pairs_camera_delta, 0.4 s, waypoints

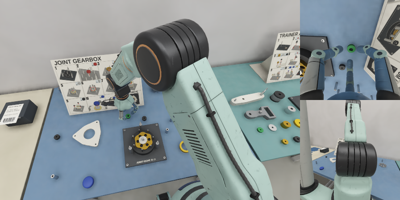R -123 71 767, 0 60 80, 30 -76 58, 41, tips 0 -29 147, 24 14 146, -25 14 146. Base. Camera 700, 0 -60 -80

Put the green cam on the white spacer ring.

position x=+1 y=+15 z=+28 rotation rx=+0.1 ry=-0.1 rz=+0.0 grip=+1 thumb thumb_x=+0 thumb_y=+0 thumb_z=-1 index index_x=+0 index_y=+0 index_z=+0 middle middle_x=+0 middle_y=+0 middle_z=+0 | base forward=+0 left=+0 turn_left=+0.0
